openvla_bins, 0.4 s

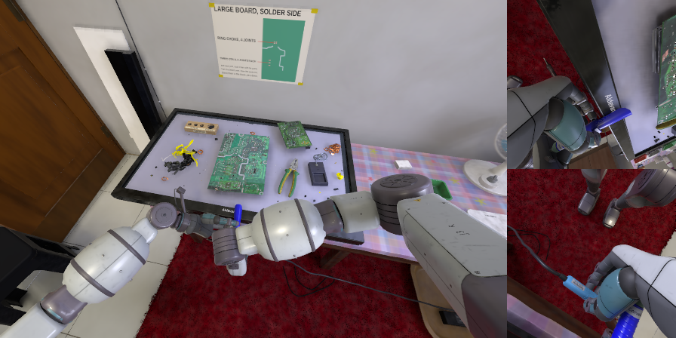R -41 307 778, 8 -9 99, -10 99 10, 13, tips 20 42 153, 31 74 154, 6 76 155. L -72 210 743, 100 2 -2, 0 -61 -79, 23, tips 22 -37 153, 30 -82 155, 6 -79 154. Base. Head 0 52. Camera 1323, 0 -62 -78

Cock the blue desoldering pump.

128 137 121 128 128 128 0 128 128 128 128 128 128 128 128 128 128 129 128 128 128 128 17 128 128 128 128 128 128 128 129 128 128 128 128 128 128
